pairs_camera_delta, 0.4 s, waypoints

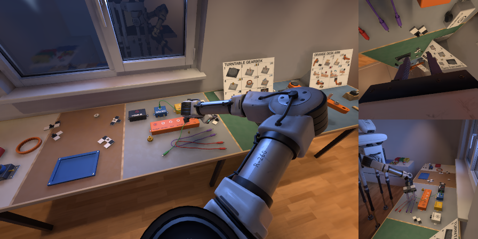R 175 -29 769, 60 6 79, -51 -73 45, 44. Base. Head 10 44. Camera 1409, 0 -72 -69

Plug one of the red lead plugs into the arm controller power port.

position x=+45 y=+88 z=-61 rotation rx=-10.0 ry=+18.6 rz=+17.7 | head pan=+0.1 tilt=+0.0
